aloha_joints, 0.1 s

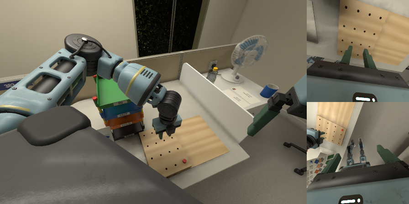R joints 113 29 -62 116 -69 115 -87, 347 -116 455, 0 0 -100, 0 -100 0, 110. L joints 115 34 -120 115 86 -65 -47, 402 151 165, 1 2 -100, 80 -60 0, 34. Torso joints 482. Base. Head 32 44. Camera 129 44 658, 61 38 -69, 53 -85 0
[2.013, 0.589, -2.090, 2.006, 1.506, -1.141, -0.822, 0.30, 1.974, 0.511, -1.086, 2.022, -1.206, 2.002, -1.518, 1.00, 0.482, 0.000, 0.000, 0.000, 0.560, 0.768]

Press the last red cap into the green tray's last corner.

[1.921, 0.449, -2.092, 1.912, 1.451, -1.100, -0.742, 0.30, 1.972, 0.512, -1.086, 2.023, -1.207, 2.000, -1.518, 1.00, 0.482, 0.000, 0.000, 0.000, 0.559, 0.768]
